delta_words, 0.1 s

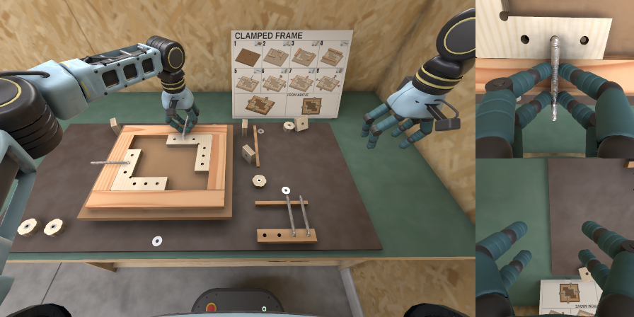R 342 332 318, 0 100 0, -100 0 0, 57, tips 19 -36 131, 19 36 131, -19 36 131, -19 -36 131. L -169 434 473, 0 100 0, -100 0 -2, 5, tips 19 10 130, 19 -10 131, -19 -11 130, -19 10 131. Base. Head 0 52. Camera 528, 0 79 61, 100 0 0

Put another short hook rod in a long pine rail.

R right 0 open 1t500500500i500500500m500500500 L right 1 up 1 open 7t500504500i500496500m500496500r500504500 B500500500 E500500
